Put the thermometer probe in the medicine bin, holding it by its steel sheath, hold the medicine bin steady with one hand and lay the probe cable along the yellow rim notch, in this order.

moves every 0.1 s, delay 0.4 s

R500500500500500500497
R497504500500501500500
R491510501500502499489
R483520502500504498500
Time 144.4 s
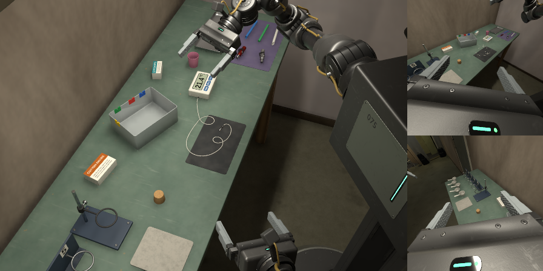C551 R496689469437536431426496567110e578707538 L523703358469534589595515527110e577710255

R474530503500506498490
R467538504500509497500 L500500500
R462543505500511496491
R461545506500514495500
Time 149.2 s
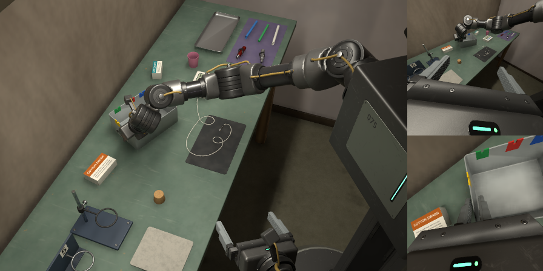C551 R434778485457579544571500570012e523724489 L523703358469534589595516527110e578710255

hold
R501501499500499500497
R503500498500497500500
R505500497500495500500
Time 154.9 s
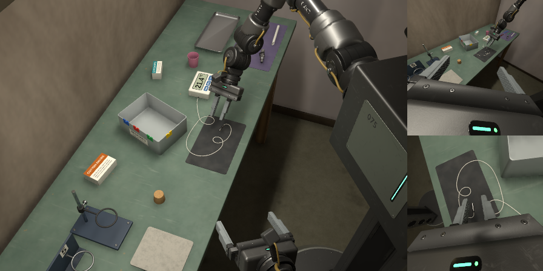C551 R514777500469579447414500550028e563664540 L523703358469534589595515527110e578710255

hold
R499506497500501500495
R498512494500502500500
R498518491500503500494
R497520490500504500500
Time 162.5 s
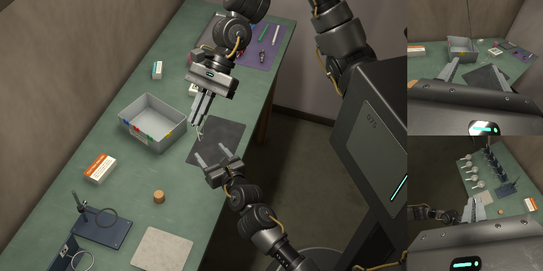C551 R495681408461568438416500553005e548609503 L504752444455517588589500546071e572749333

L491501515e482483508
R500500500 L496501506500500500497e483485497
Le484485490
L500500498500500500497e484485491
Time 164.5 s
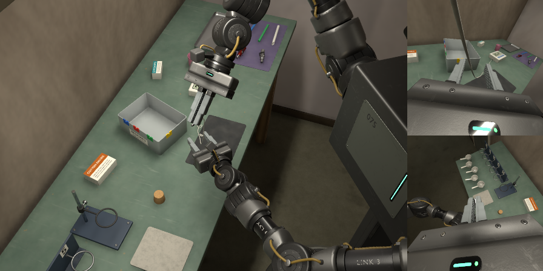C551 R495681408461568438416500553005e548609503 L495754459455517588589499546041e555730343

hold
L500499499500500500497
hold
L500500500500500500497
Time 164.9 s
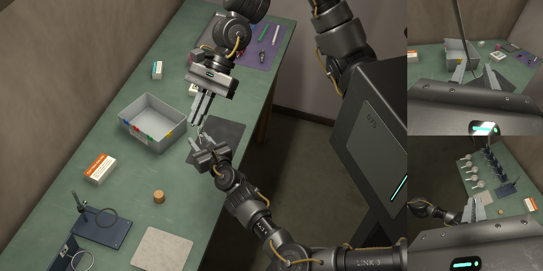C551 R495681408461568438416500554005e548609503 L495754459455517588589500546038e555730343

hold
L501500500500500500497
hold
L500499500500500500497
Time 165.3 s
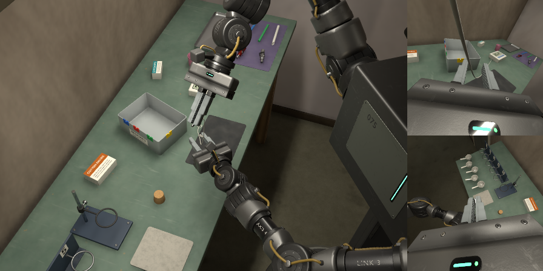C551 R495681408461568438416500554005e548609503 L495754459455517588589499546029e555730343

L500500500
L500500500500500500497
hold
L500499500500500500497
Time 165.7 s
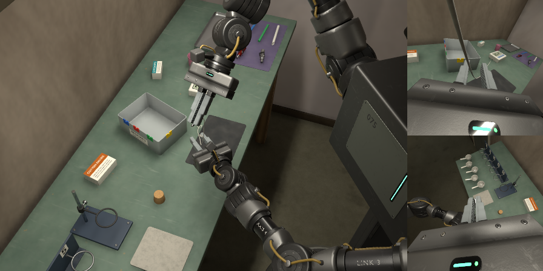C551 R495681408461568438416500553005e548609503 L495754459455517588589499546023e555730343

hold
L500499500500500500497
hold
L500500500500500500497
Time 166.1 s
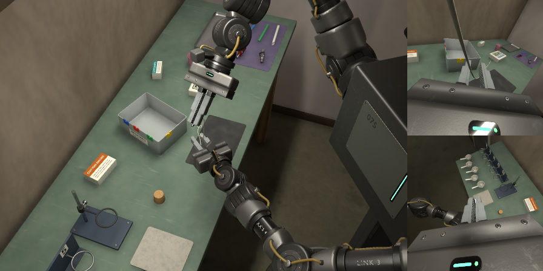C551 R495681408461568438416500554005e548609503 L495754459455517588589499546020e555730343

hold
L501500499500500500497
hold
L500500499500500500497
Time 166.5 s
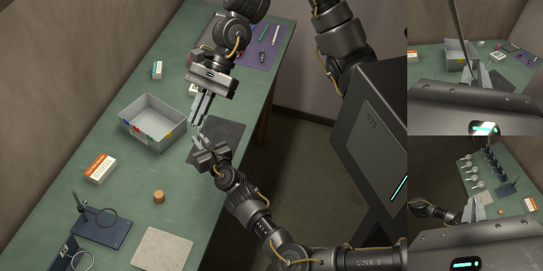C551 R495681408461568438416500554005e548609503 L495754459455517588589499546011e555730343

L500500500
hold
hold
hold
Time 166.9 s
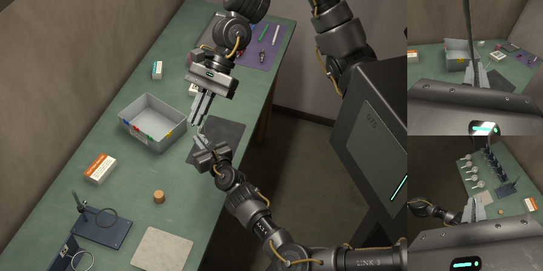C551 R495681408461568438416500553005e548609503 L495754459455517588589499546001e555730343

hold
hold
hold
hold
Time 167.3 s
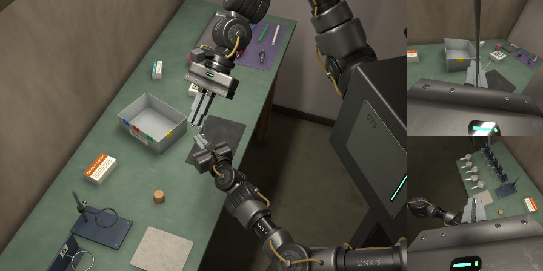C551 R495681408461568438416500554005e548609503 L495754459455517588589499546001e555730343

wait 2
L500500500500500500508
hold
L500503500e499498501
L501506500e498497501
L501507500500500500497e498498501
L501506500e499499501
L500504500e500499501
L500502500
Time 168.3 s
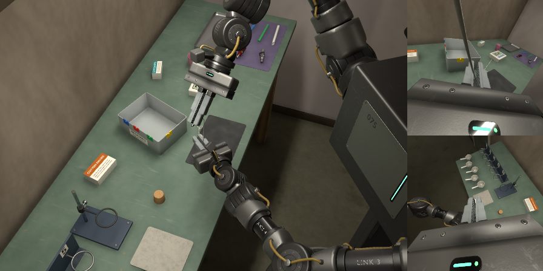C551 R495681408461568438416500554005e548609503 L495755459455517588589499546008e555730343

L500501499500500500507
hold
hold
hold
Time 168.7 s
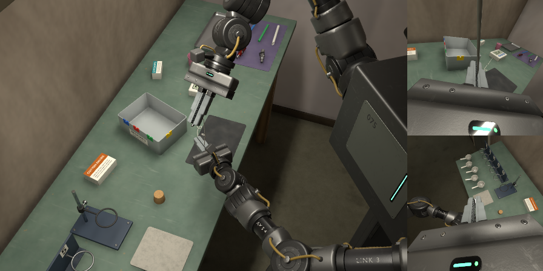C551 R495681408461568438416500554005e548609503 L495757459455517588589499546001e554729344

hold
hold
hold
hold
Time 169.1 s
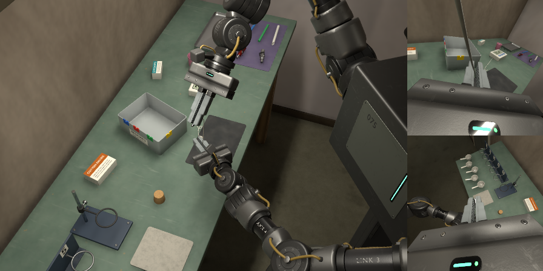C551 R495681408461568438416500553005e548609503 L495757459455517588589499546007e554729343

hold
hold
L502500497
L504501493
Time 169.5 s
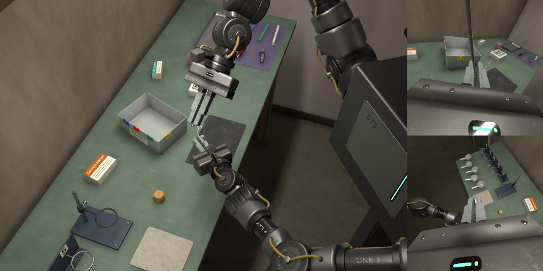C551 R495681408461568438416500553005e548609503 L495757459455517588589499546007e554729343

L505502491
L505502492
hold
hold
hold
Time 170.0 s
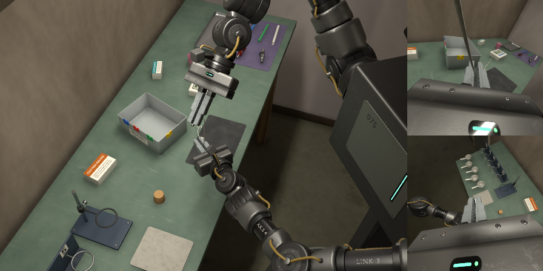C551 R495681408461568438416500553005e548609503 L496757458455517588589499546007e554730342

L500500500
hold
hold
hold
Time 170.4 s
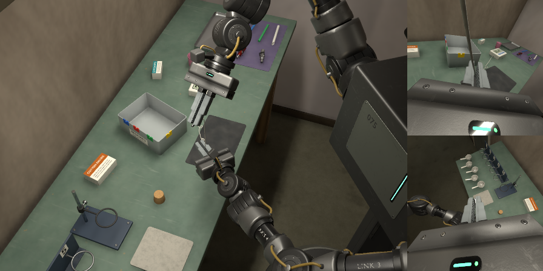C551 R495681408461568438416500553005e548609503 L497758456455517588589499546007e555731339

hold
L500500500500500500511
hold
hold
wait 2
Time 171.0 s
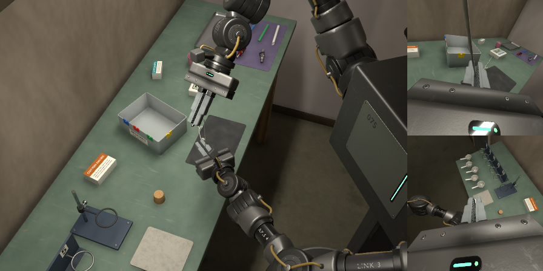C551 R495681408461568438416500554005e548609503 L497758456455517588589499546007e555731339

hold
hold
hold
hold
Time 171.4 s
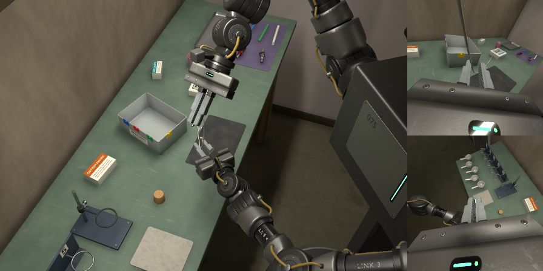C551 R495681408461568438416500553005e548609503 L497758456455517588589499546018e555731339

hold
hold
hold
hold
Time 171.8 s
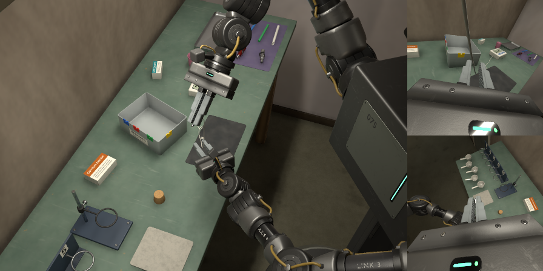C551 R495681408461568438416500553005e548609503 L497758456455517588589499546018e555731339

hold
hold
hold
hold
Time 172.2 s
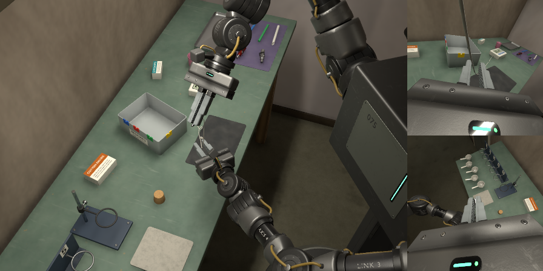C551 R495681408461568438416500554005e548609503 L497758456455517588589499546018e555731339

L500501500500500500497
L501503499
L501503499
hold
L500500500
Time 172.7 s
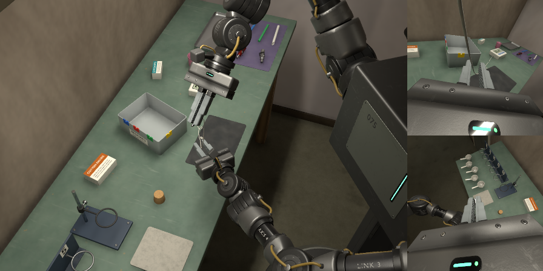C551 R495681408461568438416500554005e548609503 L497758456455517588589499546018e555731339

L500500500500500500497
hold
L500499500500500500497
hold
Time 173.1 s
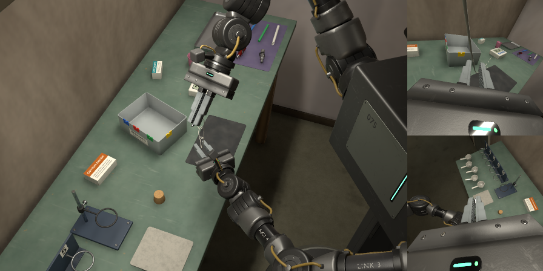C551 R495681408461568438416500553005e548609503 L497759455455517588589499546015e555731339

L500499500500500500497
hold
L500500500500500500497
hold
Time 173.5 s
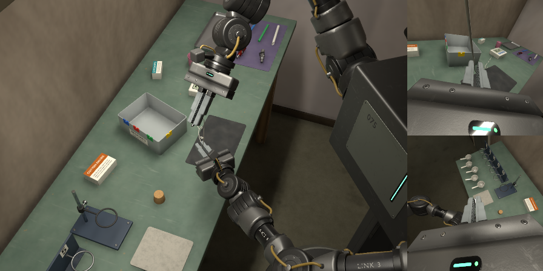C551 R495681408461568438416500554005e548609503 L497759455455517588589499546008e555731339

hold
hold
hold
hold
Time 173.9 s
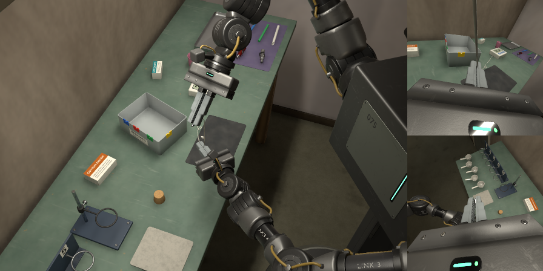C551 R495681408461568438416500554005e548609503 L497759456455517588589499546000e555731339

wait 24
R500500501
R499503507499501500500
R497507515499504501500
R495513528498507502500
R493517539497509503500
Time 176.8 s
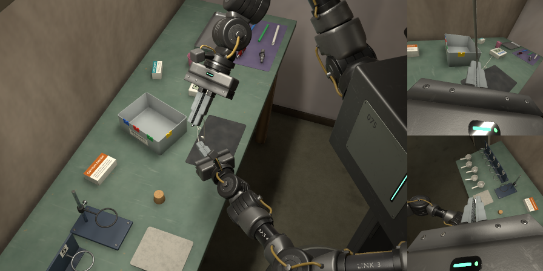C551 R495681408461568438416500553005e548609503 L497759456455517588589499546000e555731339

R492521548496511504500
R490523552496512504500
R489525553496513503500
R488526552497514503500
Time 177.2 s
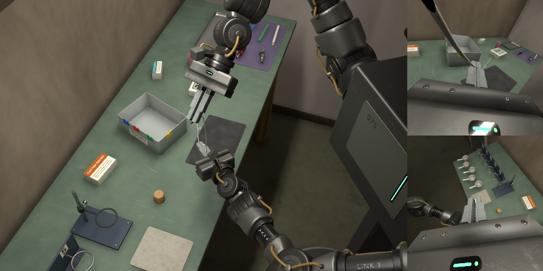C551 R494685416456566440419499559005e551616512 L497759455455517588589499546000e555731339

R486527550498514503500 L498495499
R485528549498514502500 L495491499499500499500
R484527544499513501500e516558521 L493489500498499499500
R485526538500512501500e515522510 L492489500
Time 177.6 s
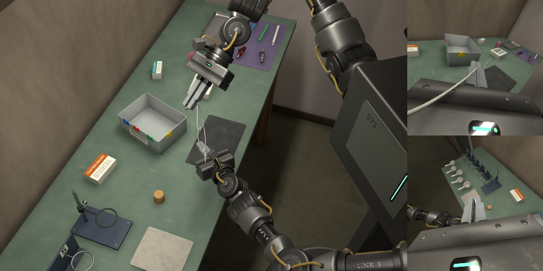C551 R490693434445561443428500570005e556632527 L497759456455518588589499546000e555731339

R484525538501513501500e515493504 L492489500
R483528541500514501500 L492487498499500500500
R480530545500515500500 L492486498498500499500
R476533547500516498500 L491486500498499499500
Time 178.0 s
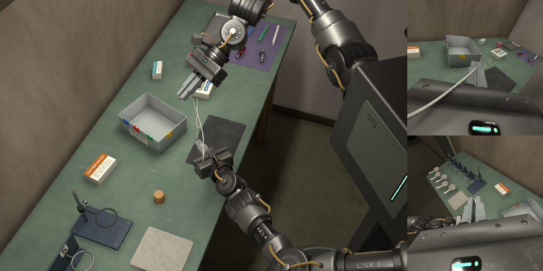C551 R485703453433557452442501581005e563659539 L496756456455519587589499546000e553729339

R473534545501517495500 L491487501498499499500
R471533539501517492500 L490487500498499499500
R469529532501517490500 L490486499498500499500
R469526527501517488500 L491486499498500499500
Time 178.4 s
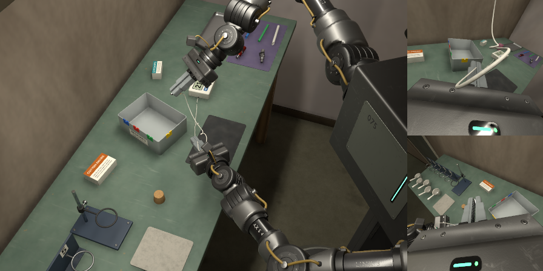C551 R476716471425557467460500592005e567658540 L492750455454521586588499547000e550724339

R471523524501516487500 L491486499498499499500
R471522520501515486500e456561471 L491487500
R471520516501514485500e452537467 L493489500499500500500
R472519513501514485500e451516466 L496494499499500500500
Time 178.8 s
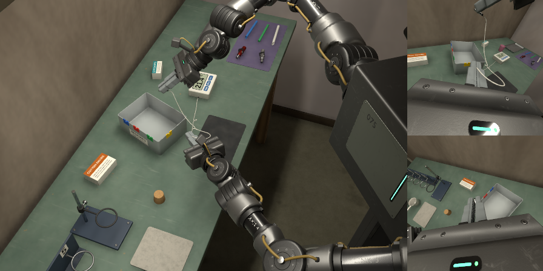C551 R466727485425564482479502598005e562670540 L489746456454524585588500547000e548721340

R474518511501514485500e454504467
R477519510501514486500e458496468 L501500499
R480520508500514486500e461492468
R485522506498514486500e464490468
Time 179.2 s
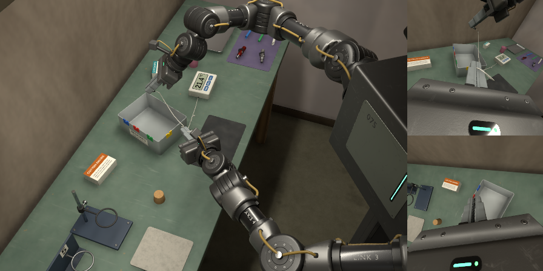C551 R454737494436577497500504600005e547694531 L485741456454526585588500548000e545716340

R489523504497514486500e467492467
R492524501496514486500e470492466
R495524498496513487500e470492464
R496522498496512488500e473489464
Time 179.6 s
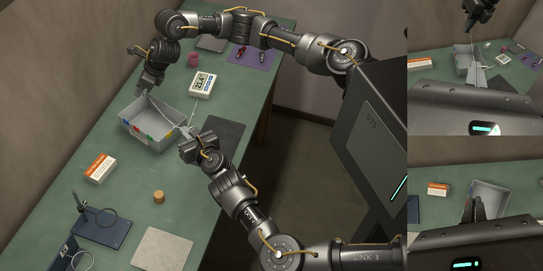C551 R445745498453588508519502598005e530694518 L485740455453527584588500548000e545715340

R497518498497510490500e477490465
R498511499498507493500e483493471
R500507499499504496500e488496480
hold
